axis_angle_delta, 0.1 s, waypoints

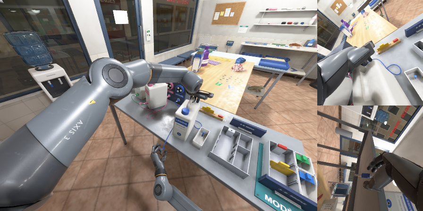R 486 -1 813, 87 -43 -23, 49 81 33, 39, tips 16 19 124, 26 73 125, 6 76 125, -13 40 67. L 648 -189 1068, 0 0 -100, -88 47 0, 0, tips 58 -90 67, 27 -87 124, 6 -88 124, -16 -89 121. Base. Camera 136 4 1476, 77 3 -63, 4 -100 0

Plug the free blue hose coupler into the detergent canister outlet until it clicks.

right rotation: -0.09 0.10 0.99 0.6; gripper: 3.0; thumb: 0.2 1.0 0.1; index: 0.0 -0.4 0.1; middle: 0.0 -0.4 0.1; ring: 0.0 0.0 0.0
left position: 0.0 0.0 -0.1; rotation: -0.89 0.13 0.44 0.3; thumb: -0.1 0.0 0.0; index: 0.0 0.0 0.0; ring: 0.0 0.0 0.0
base: -0.1 0.0 0.0
